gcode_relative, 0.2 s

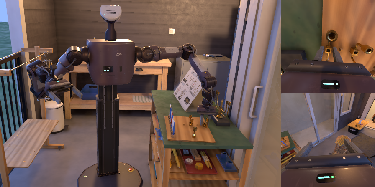R 492 -266 324, 77 54 -34, 58 -81 3, 110. L 322 576 28, 0 1 -100, -31 -95 0, 32. Base. Camera 1600 -259 725, -90 27 -33, 28 96 4

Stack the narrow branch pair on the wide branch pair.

T2 G91 G1 X0.4 Y-0.5 Z-0.3 A0.0 B0.0 C0.0 S0.0
